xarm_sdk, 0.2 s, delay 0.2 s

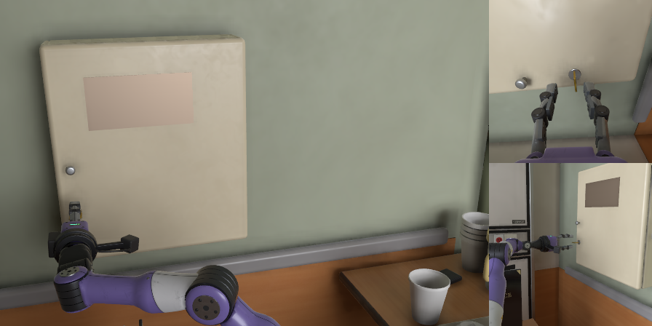R 523 -58 1117, 73 -68 1, 5 4 -100, 36. Camera -206 568 1519, 48 -82 -31, -87 -50 -1
arm.set_servo_cartesian([523.2, -58.4, 1116.9, -89.4, 3.7, -133.1])
arm.set_gripper_position(373)

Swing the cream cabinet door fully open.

arm.set_servo_cartesian([521.7, -61.5, 1186.8, -85.6, 18.1, -126.2])
